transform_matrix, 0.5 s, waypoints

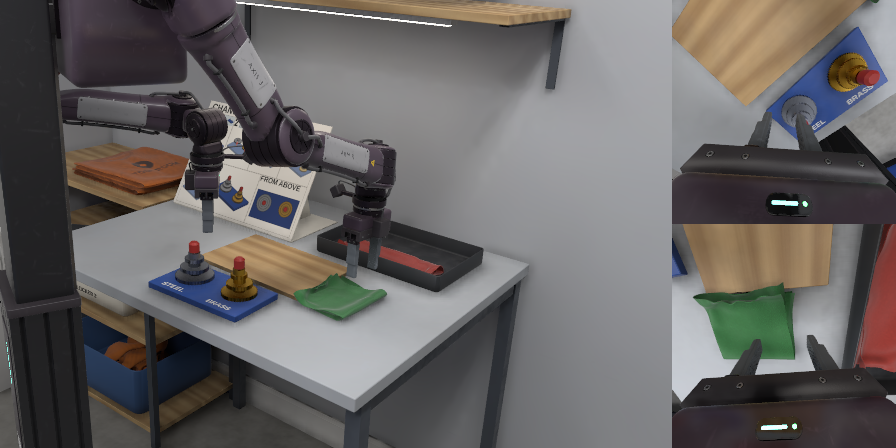R 509 -54 60, -6 -3 -100, 92 38 -6, 64. L 249 151 123, 0 0 -100, -39 -92 0, 34. Base. Camera -245 -1200 674, 48 80 -36, 87 -50 5
right matrix: -0.383 0.922 -0.059 0.509 0.924 0.382 -0.027 -0.054 -0.002 -0.065 -0.998 0.060; gripper: 0.064
left matrix: 0.921 -0.390 0.000 0.249 -0.390 -0.921 -0.001 0.151 0.000 0.001 -1.000 0.123; gripper: 0.034
base: 0.000 0.000 0.000

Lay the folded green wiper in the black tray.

right matrix: -0.362 0.930 -0.057 0.507 0.932 0.362 -0.021 -0.052 0.001 -0.061 -0.998 0.013; gripper: 0.038
left matrix: 0.920 -0.392 -0.001 0.250 -0.392 -0.920 -0.001 0.151 -0.001 0.001 -1.000 0.123
